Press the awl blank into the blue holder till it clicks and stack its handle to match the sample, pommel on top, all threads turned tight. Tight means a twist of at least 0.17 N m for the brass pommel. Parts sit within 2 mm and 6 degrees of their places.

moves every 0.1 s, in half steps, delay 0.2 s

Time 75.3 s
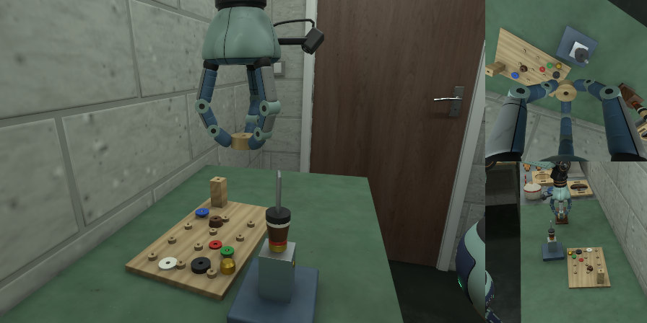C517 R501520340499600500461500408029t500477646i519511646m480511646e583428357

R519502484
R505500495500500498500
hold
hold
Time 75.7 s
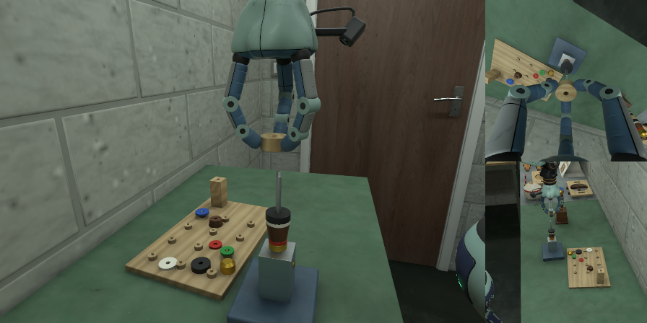C517 R507520335500600500461500408029t500477646i519511646m480511646e586427357

R504520501
R508536500
R506534500
R502522500
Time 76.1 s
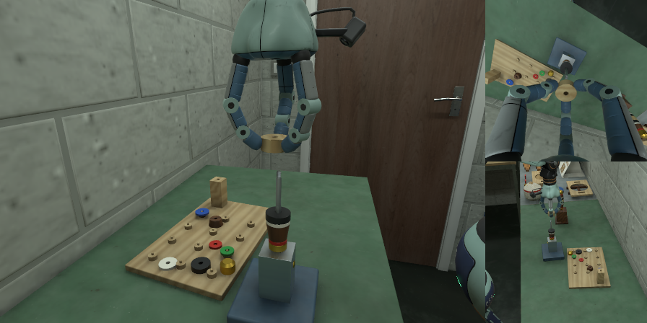C517 R507522335500600500461500408029t500477646i519511646m480511646e585427357

R502518500
R500520500
R500528500
R500536500
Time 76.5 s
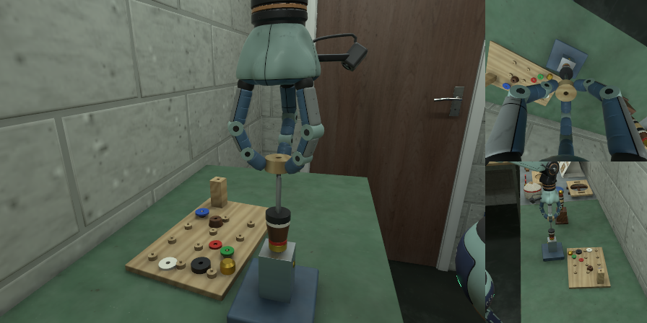C517 R508528335500600500461500408029t500477646i519511646m480511646e584428356

R500544500
R500548500
R500538500
R500526500t500506498i492495497m507495497
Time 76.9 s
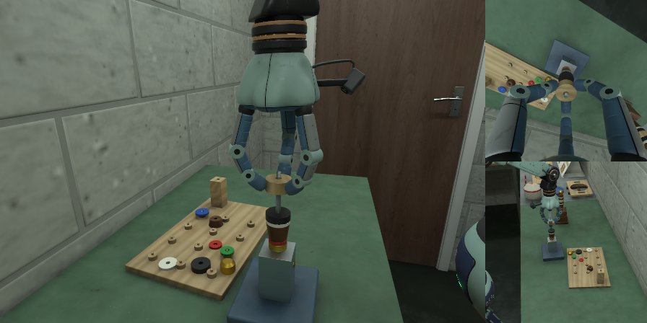C517 R508536335500600500461500408029t500477646i519511646m480511646e580430356

R500514500t500502499i497498499m502498499
Rt500499500i501501500m499501500
Rt500497500i503502500m497502500
Rt500496500i504502500m496503500
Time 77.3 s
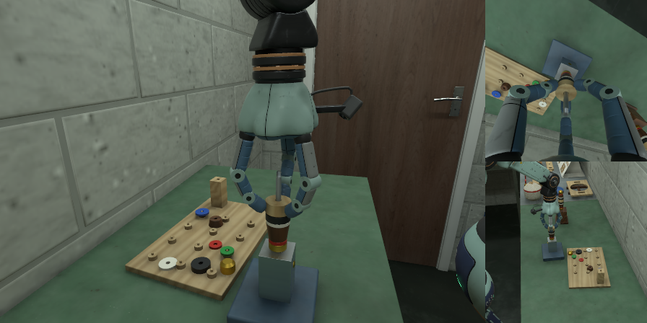C517 R508541335500600500461500408030t500477646i520511647m480511646e578431355

Rm497502500
Rt500497500i503502500
hold
hold
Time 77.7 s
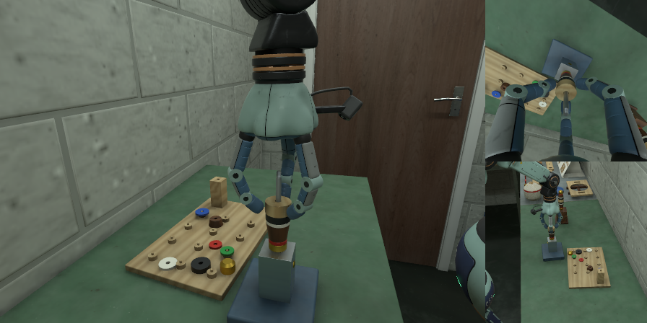C517 R508541335500600500461500408040t500472646i524514647m476514646e578431355

hold
R500480500m499501500
R500456500
R500436500
R495426503
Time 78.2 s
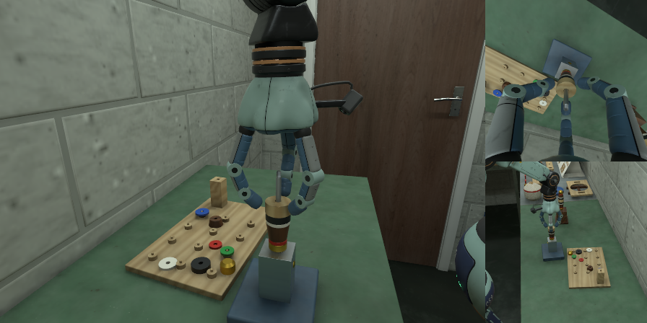C517 R508536335500600500461500408042t500471646i525514647m475515646e581429356

R478434513500506500500
R459452524500512500500i499500500
R442488533500520498500m501499500
R435520537500528500500
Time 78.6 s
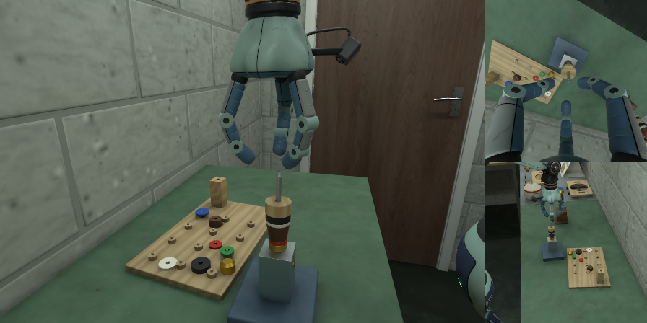C517 R503522338500600500457500410042t500471646i525514647m475515646e583428357

R440544532500534500500
R452556527500536500500
R462562521502536500500
R466564520501536502500
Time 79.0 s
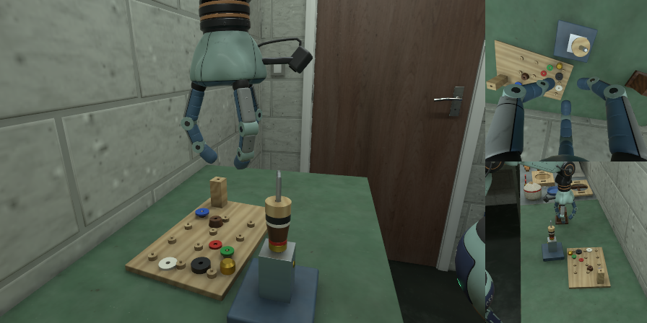C517 R491530345501600499436500423041t500471646i524514647m476514646e570435358

R470568519501536502500
R471570517500534502500
R469574517500534502500
R471580515502534500500
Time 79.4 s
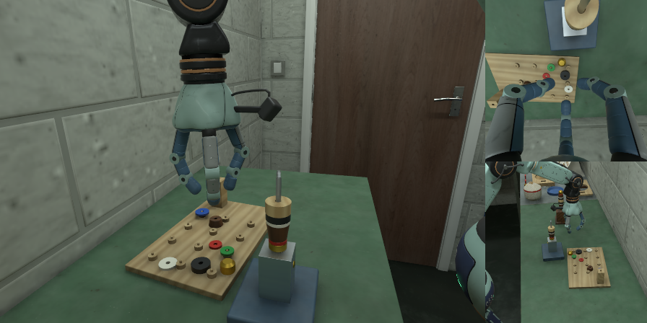C517 R484545349501600500418500443041t500471646i524514647m476514646e561443358

R476578512502528500500
R481572510500522502500
R490560508500514502500
R497542503
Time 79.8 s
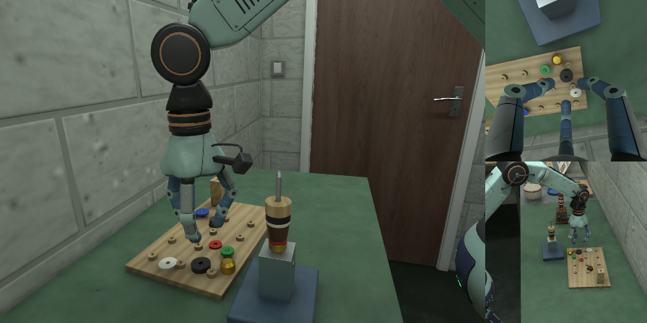C517 R478562352501600500407501462041t500471646i524514647m476514646e551452359

R500522500
hold
hold
hold
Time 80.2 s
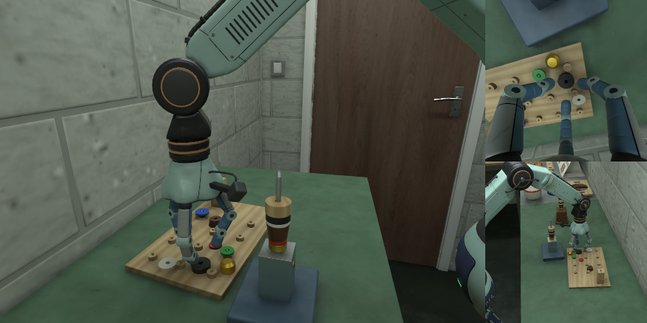C517 R478568352500600500407500464041t500471646i524514647m476514646e549455359

R500512498
R500526498
R500532498
R500528500
R500522500
